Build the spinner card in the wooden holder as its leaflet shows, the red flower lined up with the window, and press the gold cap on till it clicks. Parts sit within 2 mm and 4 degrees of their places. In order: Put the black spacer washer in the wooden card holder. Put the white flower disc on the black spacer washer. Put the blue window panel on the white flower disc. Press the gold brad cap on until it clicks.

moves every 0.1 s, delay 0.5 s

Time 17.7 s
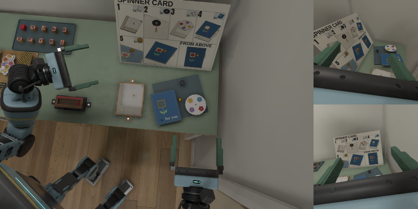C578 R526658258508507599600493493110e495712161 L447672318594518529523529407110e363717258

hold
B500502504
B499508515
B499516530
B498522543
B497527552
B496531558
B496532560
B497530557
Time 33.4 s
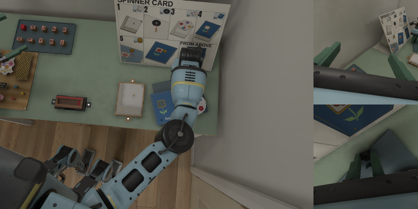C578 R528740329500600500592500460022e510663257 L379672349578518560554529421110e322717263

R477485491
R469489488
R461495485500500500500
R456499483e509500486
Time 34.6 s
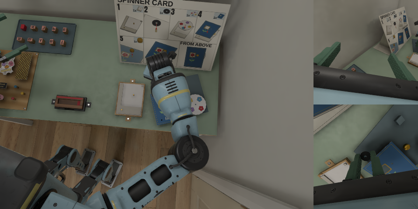C578 R498729318501600500592500460022e520661245 L379672349578518560554529421110e322717263

R488506495
R495505498
R498503500
hold
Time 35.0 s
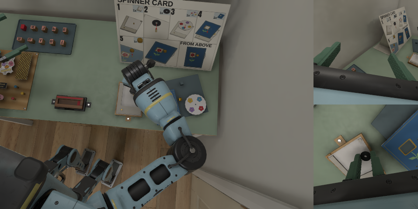C578 R479730311500600500592500460022e518664246 L379672349578518560554529421110e322717263

hold
R501501500
R501502500
R500504499
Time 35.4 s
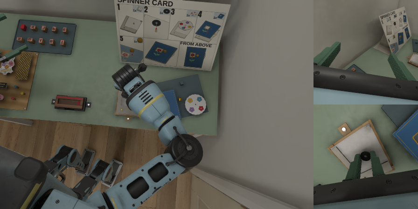C578 R472733308500600500592500460022e517667246 L379672349578518560554529421110e322717263

R500505499
R500505499
R500505500
R500505500
R500504500
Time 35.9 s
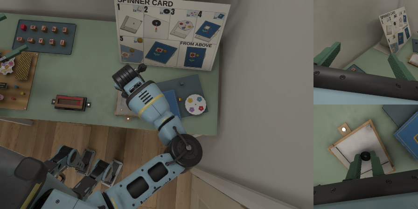C578 R472733308500600500592500460022e517667246 L379672349578518560554529421110e322717263

R500504500
hold
hold
hold
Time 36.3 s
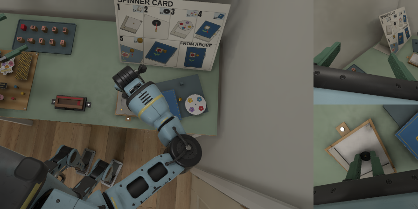C578 R472735308500600500592500460022e516668246 L379672349578518560554529421110e322717263

R500500500500500500508
hold
hold
hold
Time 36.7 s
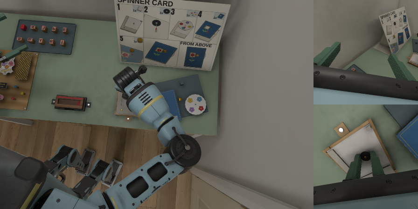C578 R472737308500600500592500460022e516669246 L379672349578518560554529421110e322717263

hold
hold
R500499500
R500496500
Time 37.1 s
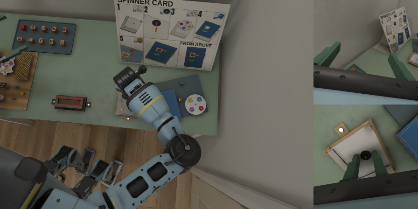C578 R472737308500600500592500460030e516669246 L379672349578518560554529421110e322717263

R502492500
R505488500
R513486498e509488494
R523487496500500500540
R534491495500501500540
R543496493500501500540
R549498493500501500540
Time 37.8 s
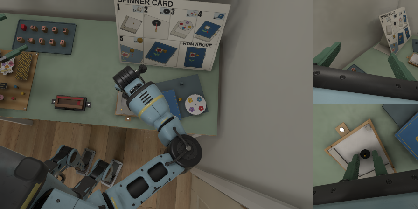C578 R473734308500600500592500460030e517668246 L379672349578518560554529421110e322717263

R551499493500501500534
R552500492500501500500
R552500492500501500500
R552500492500502500500
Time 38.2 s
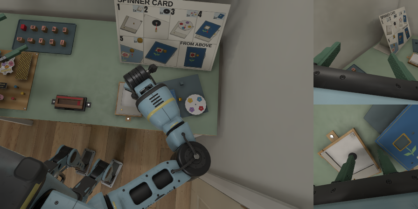C578 R485730306500600500591500460059e521663241 L379672349578518560554529421110e322717263

R552500492
R549501493500501499500e505492491
R545502493
R537504494500501500500
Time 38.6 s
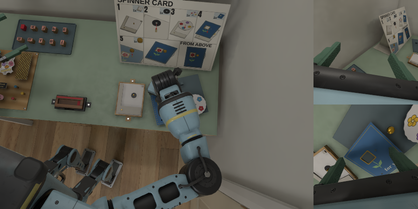C578 R507729303500600500591501458100e527659231 L379672349578518560554529421110e322717263

R527505496
R515505498
R507505499
R502503500
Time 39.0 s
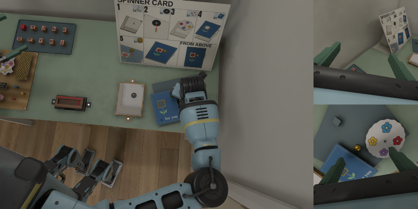C578 R529730299500600500590500457100e530656225 L379672349578518560554529421110e322717263

hold
hold
R500501500
R500502501
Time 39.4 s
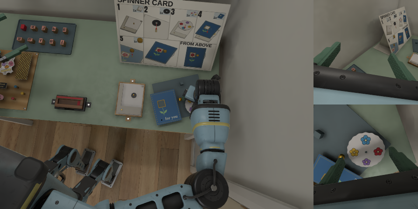C578 R540732297499600500590501456100e530656224 L379672349578518560554529421110e322717263

R500503501
R500505500
R500506500
R500507500
R500505500
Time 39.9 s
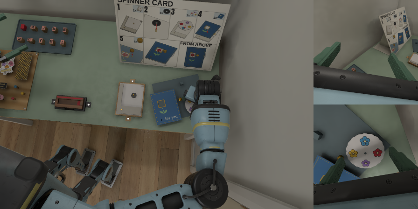C578 R540733298500600500590500456100e530657224 L379672349578518560554529421110e322717263

R500503500
hold
hold
hold
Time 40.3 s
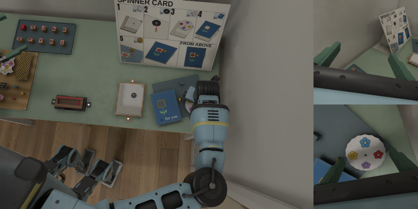C578 R540735298500600500590500456100e529658225 L379672349578518560554529421110e322717263

R501500500499500500497
hold
R500500501500500500497
hold
R499500500500500500497
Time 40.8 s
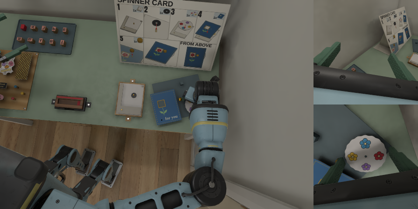C578 R540736298500600500590500456100e529658225 L379672349578518560554529421110e322717263

hold
R500500500500500500497
hold
R500500500500500500497
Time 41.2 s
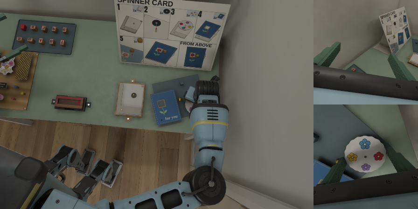C578 R540736298500600500590500456094e529658225 L379672349578518560554529421110e322717263

hold
hold
hold
R500499500
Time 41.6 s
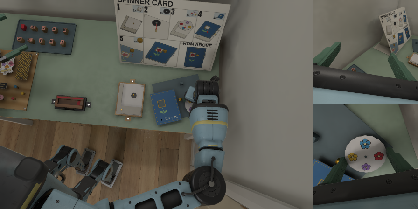C578 R540736298500600500590500456090e529658225 L379672349578518560554529421110e322717263

R500497500
R499492500500502500500
R497489500500504500500
R492488501500510500500
R485489502501516500500
R478492503500523500500
R473496504500529500500
R470499505500532500500e498501505
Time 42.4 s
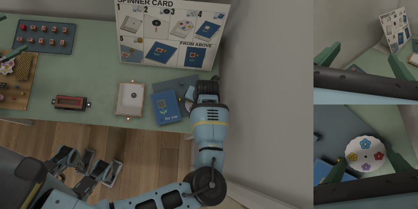C578 R540734298500600500589500454090e529658225 L379672349578518560554529421110e322717263

R469500505500534500500
R469500505501535500500
R469501504500534500500
R469500505500534501500
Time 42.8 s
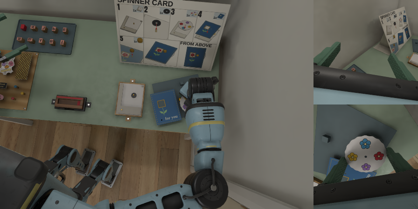C578 R532729299500600500572500431090e530657224 L379672349578518560554529421110e322717263

R469500505500534500500
R468500505501534500500
R469500505501535500500e495506510
R469500504500535501500e494506512
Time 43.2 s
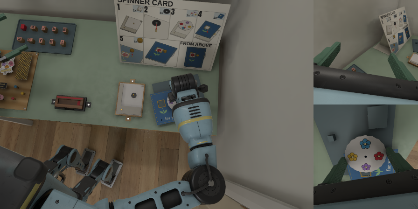C578 R519729301500600500528500404090e529658226 L379672349578518560554529421110e322717263

R469500505500534501500e492508512
R468500505500534500500e491510513
R468501504500535500500e490511513
R469501504500535500500e489511513
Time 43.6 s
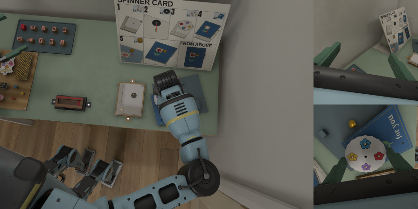C578 R503729304500600500470500405090e526662231 L379672349578518560554529421110e322717263

R470499505501534500500
R471502504501532500500
R474504504500528500500
R480506503500522501500
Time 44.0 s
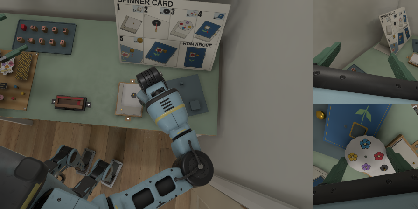C578 R489730306500600499426500432090e522667237 L379672349578518560554528421110e322717263

R486508502500516501500
R493507501500509500500
R497505501
R499503500
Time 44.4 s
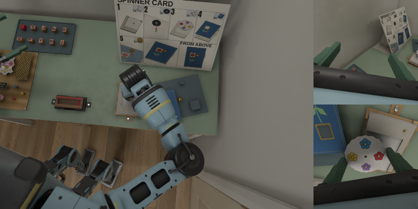C578 R477730308500600500403500474090e516672242 L379672349578518560554529421110e322717263

hold
R500500500501500500500
R501500500
hold
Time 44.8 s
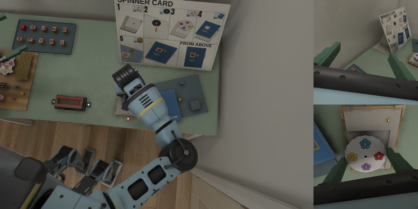C578 R473733308500600500401500490090e514675244 L379672349578518560554529421110e322717263

hold
R500501500
R500503500
R500505500
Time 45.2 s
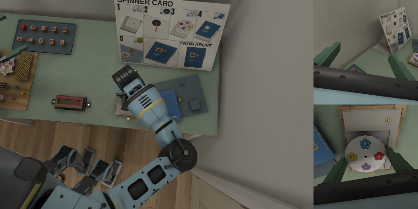C578 R472733308500600500401500490090e514675244 L379672349578518560554529421110e322717263

R500505501
R500504500
R500503500
R500502500
hold
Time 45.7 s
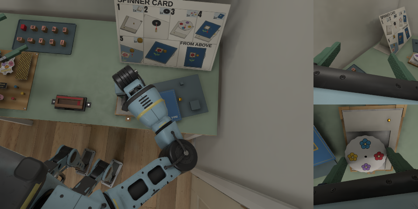C578 R473734308500600500401500490090e514675243 L379672349578518560554529421110e322717263

hold
R500500500499501500511
hold
R500500500500500500500
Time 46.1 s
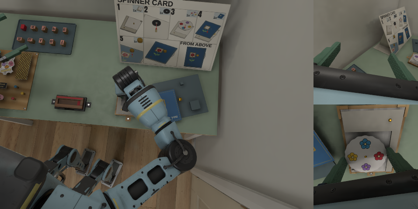C578 R473736308500600500401500490090e513676243 L379672349578518560554529421110e322717263

hold
hold
hold
R500499500
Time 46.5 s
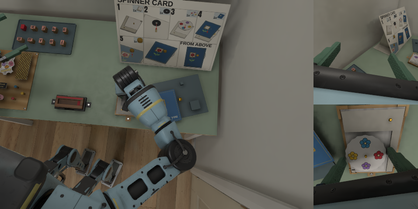C578 R473736308500600500400500490100e513676244 L379672349578518560554529421110e322717263

R500497500
R501492500500498500500
R502489499500495500500
R504488498500490500500
R506489497500484500509
R509492496500476500500
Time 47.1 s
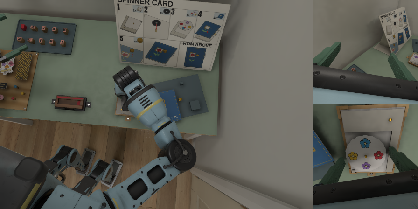C578 R473735308500600500400500490101e513676244 L379672349578518560554529421110e322717263

R512496495500471500500
R513499495499468500500e510488494
R513500495499466499500
R513500495500465499500
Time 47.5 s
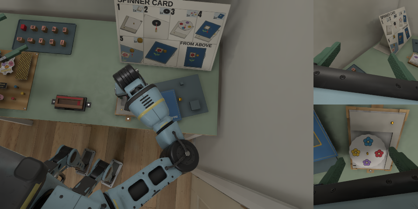C578 R474731308500600500402500479101e515674243 L379672349578518560554529421110e322717263

R513500494500465500500
R513500494499465500500
R513499494499466500500
R513500494499466500500
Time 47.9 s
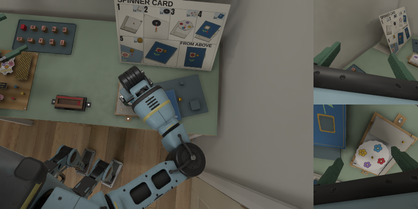C578 R480730305500600500426500433110e520668240 L379672349578518560554529421110e322717263

R514500494500466500500
R514500494500465500500
R514500494500465499500
R513500495501466497500e506490493
